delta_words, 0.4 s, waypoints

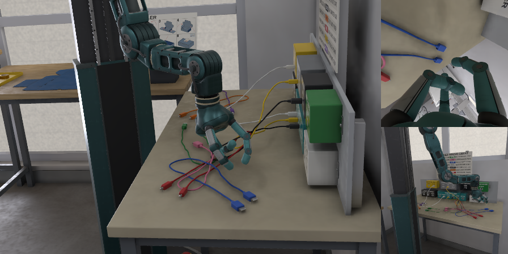R 69 471 1070, 35 77 -53, 42 -64 -64, 37, tips 0 30 107, 22 13 152, -22 13 152. Base. Camera 554, -2 33 94, 100 7 0

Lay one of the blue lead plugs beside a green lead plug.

R right 23 down 67 near 13 cw 5t500500500i500500499m500500500
